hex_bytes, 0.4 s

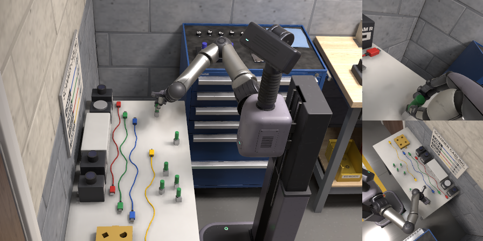R -43 1256 1591, -35 94 -2, -6 0 100, 9, tips 13 28 104, 20 49 105, 6 50 105, -8 34 54. Base. Camera 1311, 3 64 77, 100 -5 0

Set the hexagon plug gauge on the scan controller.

B2C68A74C800800800FFF7FD7D781680080480C7F880680D8008017DD800800800
